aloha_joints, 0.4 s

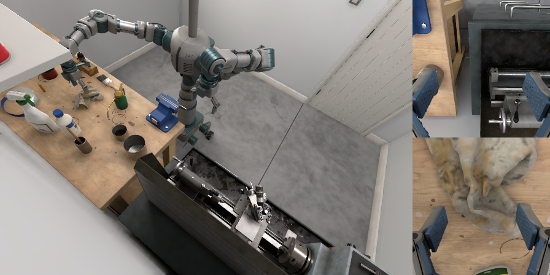R joints 114 44 -110 73 105 -88 22, 595 -332 971, -1 0 -100, -9 100 0, 80. L joints -7 134 32 88 134 -103 21, 411 380 1232, 0 0 -100, 0 100 0, 96. Torso joints 295. Base. Camera 892 640 1837, -50 -22 -84, -59 79 15
[-0.116, 2.341, 0.557, 1.541, 2.337, -1.794, 0.363, 1.00, 1.987, 0.760, -1.928, 1.278, 1.832, -1.528, 0.375, 0.84, 0.295, 0.000, 0.000, 0.000]

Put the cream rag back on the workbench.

[-0.119, 2.340, 0.557, 1.540, 2.335, -1.792, 0.362, 1.00, 2.127, 0.802, -1.893, 1.345, 1.877, -1.677, 0.413, 0.84, 0.295, 0.000, 0.000, 0.000]
